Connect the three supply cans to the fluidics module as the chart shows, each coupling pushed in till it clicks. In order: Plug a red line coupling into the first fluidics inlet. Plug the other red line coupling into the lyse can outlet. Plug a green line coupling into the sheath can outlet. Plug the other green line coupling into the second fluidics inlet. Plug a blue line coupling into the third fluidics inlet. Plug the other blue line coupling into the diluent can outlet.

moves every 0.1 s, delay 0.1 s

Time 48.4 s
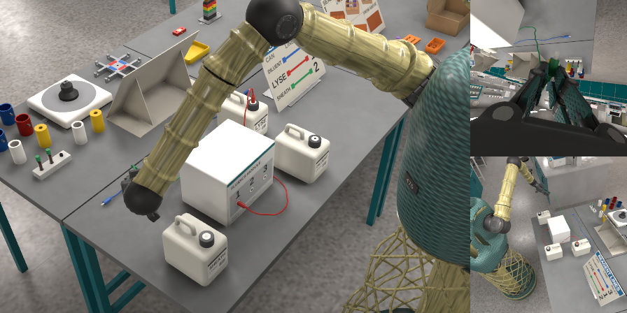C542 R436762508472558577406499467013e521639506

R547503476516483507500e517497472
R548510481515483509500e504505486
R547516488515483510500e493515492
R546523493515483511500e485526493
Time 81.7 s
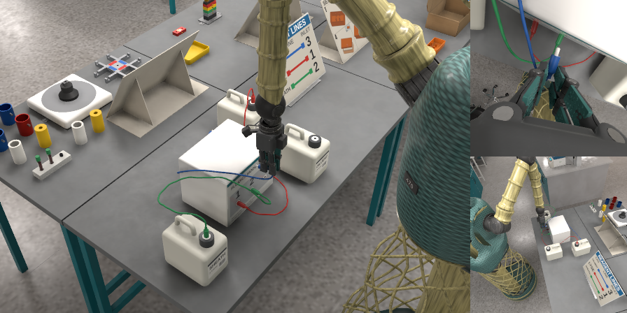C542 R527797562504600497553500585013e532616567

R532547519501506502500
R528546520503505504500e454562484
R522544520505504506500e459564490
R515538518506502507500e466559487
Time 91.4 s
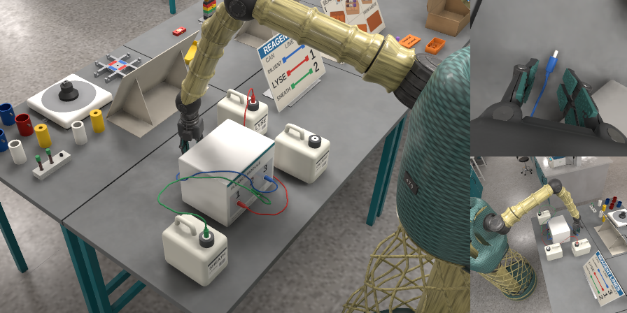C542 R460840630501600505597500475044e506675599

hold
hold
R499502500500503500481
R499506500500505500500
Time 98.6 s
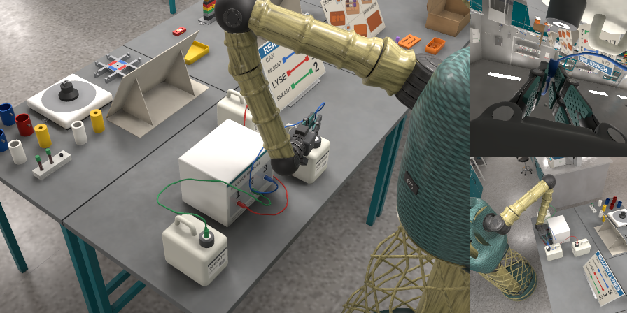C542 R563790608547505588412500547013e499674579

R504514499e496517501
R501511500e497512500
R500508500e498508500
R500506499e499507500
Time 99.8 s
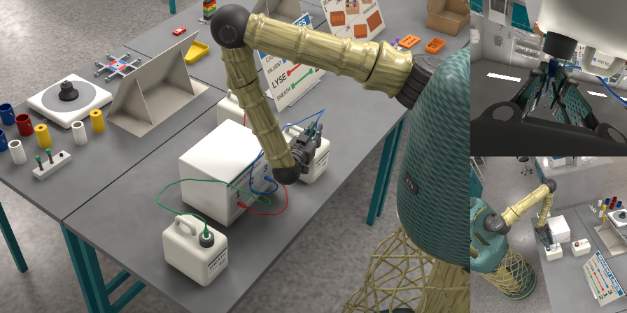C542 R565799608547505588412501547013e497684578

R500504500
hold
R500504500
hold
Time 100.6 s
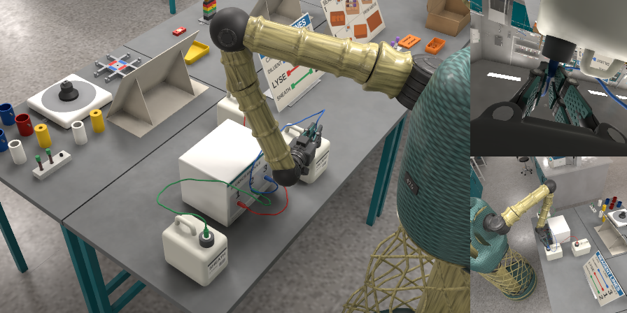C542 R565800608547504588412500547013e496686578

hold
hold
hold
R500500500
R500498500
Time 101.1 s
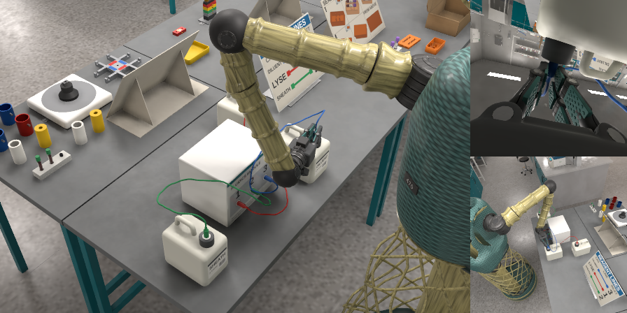C542 R565800608547503588412500547013e496687577

hold
hold
R500500500
R500502500
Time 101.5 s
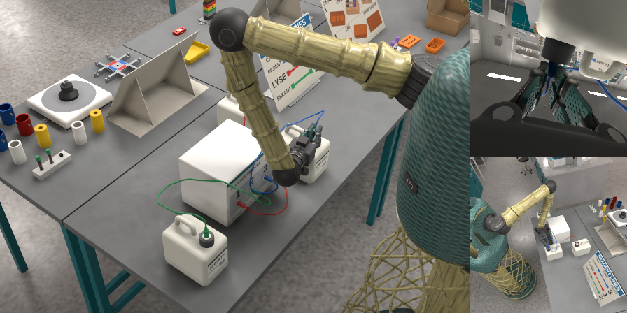C542 R565800608547505588412500547013e496686578

hold
hold
R500500500
hold
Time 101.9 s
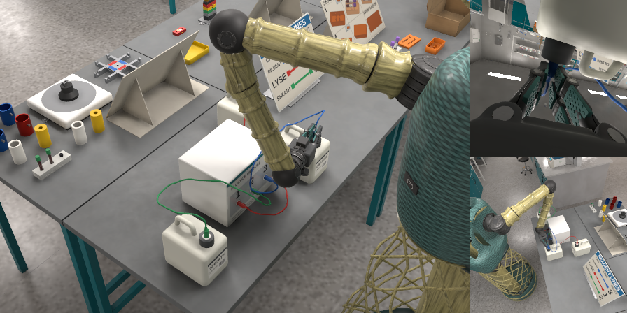C542 R565800608547503588412500547013e496687577

hold
hold
R500500500500500500528
hold
hold
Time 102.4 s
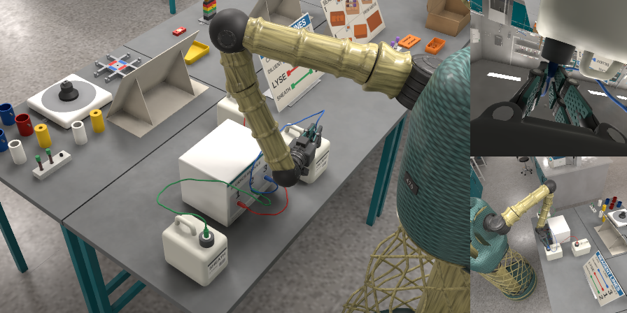C542 R565800608547504588412500547014e496687577

hold
hold
hold
R496499492500500500514
R491498483
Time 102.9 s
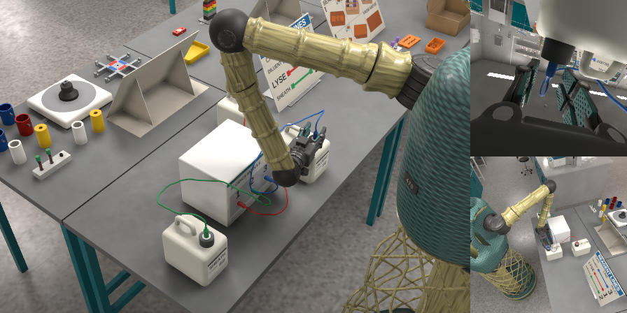C542 R564800608547504588412500547041e496687577

R485491473e499489486
R482482468e501478486
R482467469e506462488
R484453474e513449492
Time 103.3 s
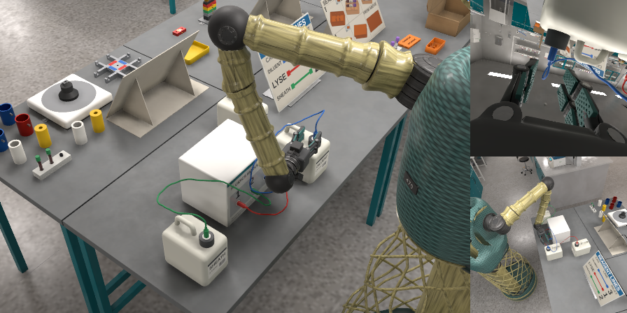C542 R558795596547504588412500547054e496681571

R486448479e517445496
R489451483e519450498
R491459487501500500500e517459498
R493469491501500500500e514469499
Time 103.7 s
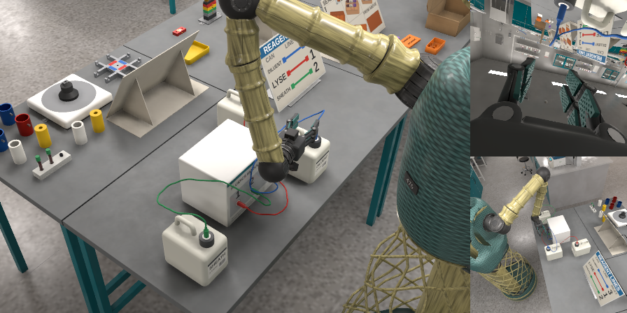C542 R552774587547505588412500547055e503659569

R495479494e510480499
R498488496
R500494499
R500498500
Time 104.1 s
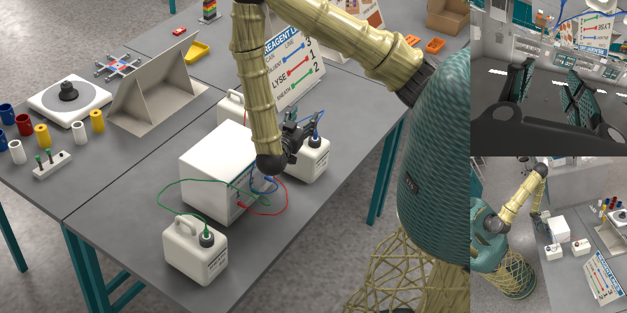C542 R551766585547505588412500547055e508649569

hold
hold
hold
hold
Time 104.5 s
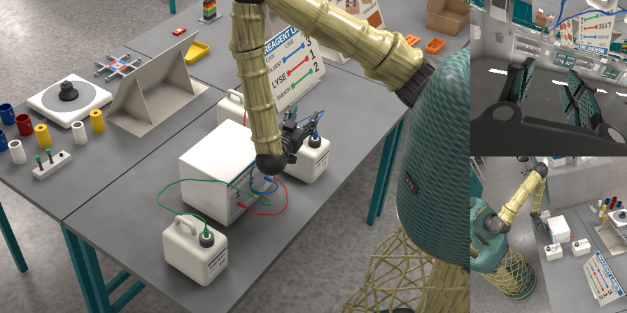C542 R550766585547504588412500547055e508649569

hold
hold
hold
hold
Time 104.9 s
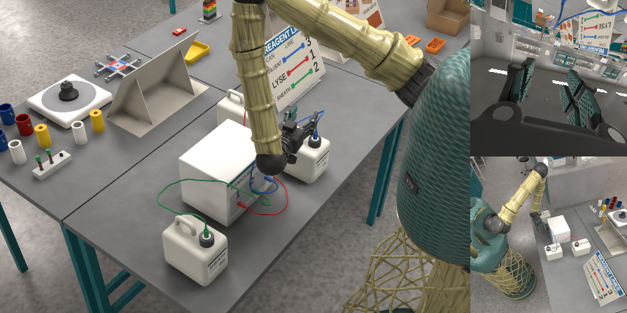C542 R550766585547504588412500547055e508649569

hold
hold
hold
hold
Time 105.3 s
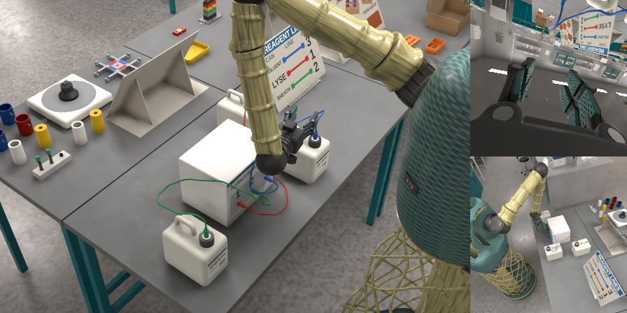C542 R550766585547504588412500547055e508649569

done
